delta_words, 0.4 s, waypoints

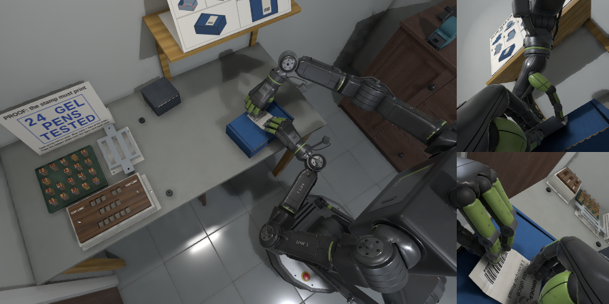R 173 844 550, 0 100 0, -76 0 -64, 30, tips 15 24 124, 21 69 125, 4 69 125, -12 70 121, -28 72 109. L 219 835 492, -53 58 62, 41 81 -41, 0, tips 15 -43 123, 20 -53 125, 4 -54 124, -13 -50 121, -27 -51 109. Base. Camera 1668, 5 91 40, 100 -6 0

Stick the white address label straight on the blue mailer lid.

R right 1 down 8 tipaway 0 close 1t500500500i500500501m500500500r500500500l500500500 L left 3 up 5 away 3t500502500i500498500m500498500r500498500l500498500 B500500500
